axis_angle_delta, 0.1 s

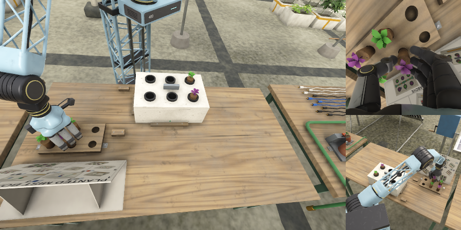R 382 -765 87, 2 1 -100, 100 7 2, 31, tips 0 -27 176, 30 24 178, 0 27 178, -30 23 178. Camera 859 -771 716, -30 51 -81, 77 63 12

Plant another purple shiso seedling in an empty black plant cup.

position: 0.7 2.2 4.9; gripper: 1.6; thumb: 0.0 0.4 -0.1; index: 0.0 0.0 0.0; middle: 0.0 -0.5 -0.1; ring: 0.0 0.0 0.0
